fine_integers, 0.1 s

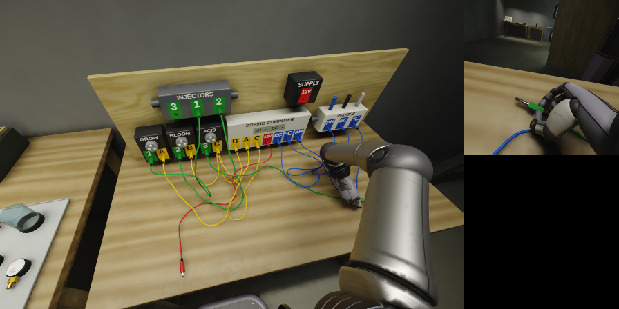R 348 -514 6, -20 -58 -79, -94 34 0, 2, tips 14 27 90, 15 49 92, 5 36 55, -8 34 50. Base. Head -12 48. Camera 128 -19 603, 66 -14 -74, -21 -98 0
34762,-51374,637,14723,-20904,5108,248,1365,2743,9023,1518,4855,9212,519,3648,5523,-845,3420,4954,0,0,0,-2086,8361

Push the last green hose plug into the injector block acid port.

34759,-51320,923,14715,-20904,5108,0,1466,3144,8823,1619,4454,8912,519,3697,5328,-845,3462,4868,-1,2,0,-2079,8360
